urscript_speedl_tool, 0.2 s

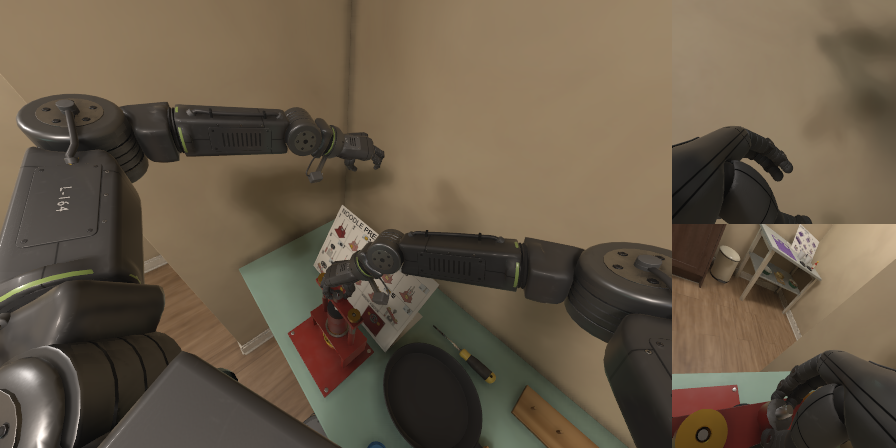R 5 515 275, 1 100 1, -99 1 16, 21, tips 12 22 104, 20 56 106, 5 55 105, -8 34 51, -17 33 46. L 73 293 508, 27 79 55, -96 28 8, 41, tips 12 -13 105, 20 -66 106, 5 -66 105, -8 -34 55, -18 -33 50. Base. Camera 800, 0 70 71, 100 0 0

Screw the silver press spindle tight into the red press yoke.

speedl(in_tool([0.006, 0.000, 0.002, 0.01, 0.00, 1.32]), a=5) # right
rq_move(236) # right
set_thumb([0.000, 0.011, -0.005]) # right
set_index([0.000, -0.004, -0.005]) # right
set_middle([-0.001, -0.008, -0.005]) # right
set_ring([0.001, -0.001, -0.008]) # right
set_little([-0.003, 0.000, -0.005]) # right
speedl(in_tool([0.000, 0.002, 0.000, 0.00, 0.00, 0.00]), a=5) # left
rq_move(127) # left
set_thumb([0.000, 0.000, 0.000]) # left
set_index([0.000, 0.000, 0.000]) # left
set_middle([0.000, 0.000, 0.000]) # left
set_ring([0.000, 0.000, 0.000]) # left
set_little([0.000, 0.000, 0.000]) # left
set_base([0.000, 0.000, 0.00])
